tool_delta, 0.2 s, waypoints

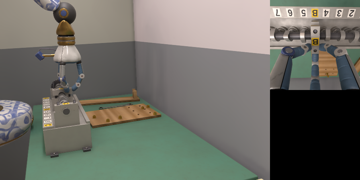R -241 196 955, -4 100 1, 20 0 98, 16, tips 0 -16 146, 14 10 147, -12 8 146. Base. Camera 353, -1 22 98, 100 4 0

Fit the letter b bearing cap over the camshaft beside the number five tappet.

R500500510500500500485t499512495i487490492m511495495
